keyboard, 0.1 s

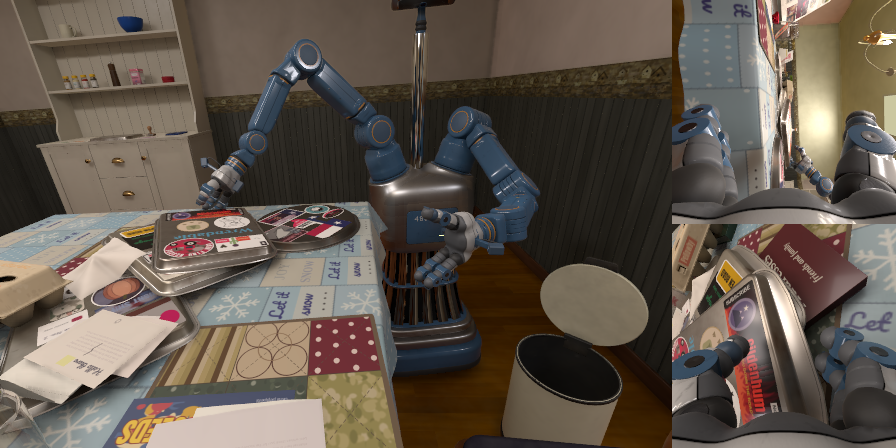R -377 259 850, -57 64 -51, -14 54 83, 66, tips 0 -45 116, 15 43 117, -15 44 117. L 166 287 559, -91 0 -42, 0 -100 0, 115, tips 0 72 116, 15 -71 118, -15 -71 118. Camera 1092, -2 38 93, 100 6 0

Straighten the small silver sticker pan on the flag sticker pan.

R> a1 r1
